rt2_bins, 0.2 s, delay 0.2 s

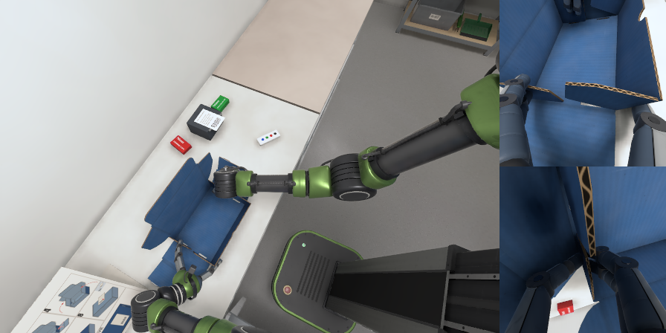R 589 -84 40, 37 16 -91, 12 97 21, 0, tips 0 -6 145, 12 7 147, -12 9 146. L 542 161 42, 23 -77 -60, -95 -5 -30, 126, tips 0 76 145, 12 -77 145, -12 -77 145. Base. Camera 323 132 903, 21 -37 -91, -90 -43 -4

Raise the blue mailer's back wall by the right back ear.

0 128 128 128 128 128 128 254 128 127 128 128 128 128 128 127 127 129 122 129 128 134 147 19 128 128 128 128 129 128 128 129 129 128 128 128
